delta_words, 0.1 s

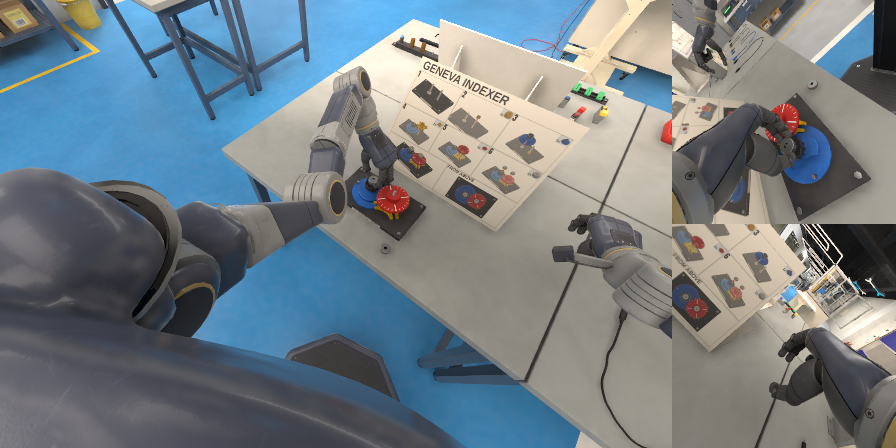R 517 525 259, 23 94 27, 39 -34 86, 43, tips 15 18 124, 24 76 125, 6 76 125, -10 40 66, -22 39 60. L 102 576 477, 0 100 0, -68 0 73, 21, tips 15 -28 124, 24 -64 125, 6 -65 125, -10 -43 56, -22 -42 51. Camera 661, 0 87 50, 100 0 0

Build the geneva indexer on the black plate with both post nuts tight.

R right 0 close 1t500501500i500499500m500500500r500500500l500500500 L down 1 tipaway 0 close 15t500497500i500501500m500501500r500500500l500500500
